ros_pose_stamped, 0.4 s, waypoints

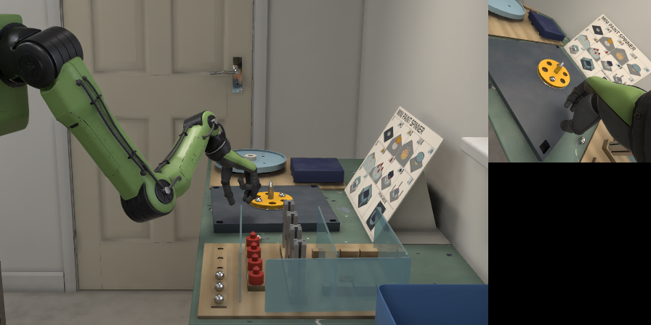R 521 -372 82, -4 -6 -100, 77 -63 1, 27, tips 15 26 125, 24 68 125, 6 68 125, -10 40 66. Base. Camera -974 -1027 627, 89 38 -27, 40 -92 1
pose: {position: {x: 0.5211, y: -0.3722, z: 0.0822}, orientation: {x: 0.903, y: 0.427, z: -0.031, w: 0.018}}
gripper: {position: 0.0268}
thumb: {thumb_x: 0.0151, thumb_y: 0.0260, thumb_z: 0.1246}
index: {index_x: 0.0239, index_y: 0.0679, index_z: 0.1255}
middle: {middle_x: 0.0063, middle_y: 0.0675, middle_z: 0.1253}
ring: {ring_x: -0.0097, ring_y: 0.0401, ring_z: 0.0658}
base: {forward: 0.0000, left: 0.0000, turn_left: 0.000}

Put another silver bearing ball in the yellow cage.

pose: {position: {x: 0.4678, y: -0.4404, z: 0.0533}, orientation: {x: 0.978, y: 0.208, z: -0.005, w: 0.004}}
thumb: {thumb_x: 0.0151, thumb_y: 0.0259, thumb_z: 0.1246}
index: {index_x: 0.0238, index_y: 0.0680, index_z: 0.1257}
middle: {middle_x: 0.0062, middle_y: 0.0675, middle_z: 0.1254}
ring: {ring_x: -0.0097, ring_y: 0.0402, ring_z: 0.0655}
